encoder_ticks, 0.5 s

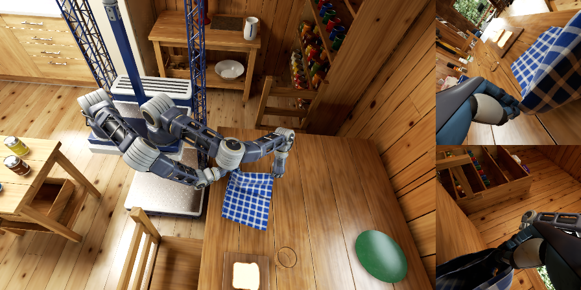R joints -45 82 32 86 -74 -51 -15, 281 499 122, -21 73 -65, -54 47 70, 0, tips 14 34 105, 18 44 106, 3 41 107, -11 38 102. L joints 56 92 -74 78 -65 -100 45, 292 688 115, 0 0 -100, -100 0 0, 0, tips 12 -36 104, 18 -44 106, 4 -34 103, -10 -38 102. Torso joints 617. Camera 866 434 1116, -59 -3 -81, -9 100 2
1531,2982,2407,3031,1202,1473,1880,0,14,34,105,18,44,106,3,41,107,-11,38,102,2685,3098,1206,2933,1308,906,2556,0,12,-36,104,18,-44,106,4,-34,103,-10,-38,102,617

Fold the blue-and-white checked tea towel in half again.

1426,3034,2390,3040,1393,1511,1567,0,20,76,76,15,15,89,5,25,97,-11,39,102,2780,3174,1225,2858,1336,926,2504,0,19,-74,77,15,-18,90,5,-26,98,-10,-38,102,617
